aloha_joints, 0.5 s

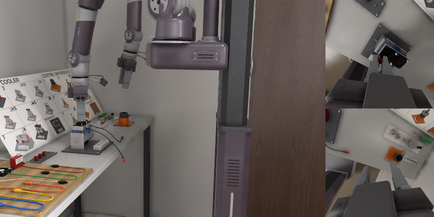R joints 23 8 57 113 4 -13 -58, 322 -305 984, 24 -12 -96, 48 -85 22, 52. L joints -28 49 36 77 1 18 46, 411 -2 888, 0 -1 -100, 33 -94 0, 12. Torso joints 852. Base. Camera -41 1166 1159, 12 -97 -19, -99 -12 1
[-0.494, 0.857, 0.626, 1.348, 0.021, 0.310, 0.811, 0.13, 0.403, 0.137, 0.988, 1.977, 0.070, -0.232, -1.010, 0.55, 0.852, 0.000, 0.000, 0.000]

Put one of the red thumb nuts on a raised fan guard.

[-0.494, 0.889, 0.628, 1.326, 0.021, 0.297, 0.811, 0.02, 0.404, 0.137, 0.988, 1.977, 0.070, -0.232, -1.010, 0.55, 0.852, 0.000, 0.000, 0.000]
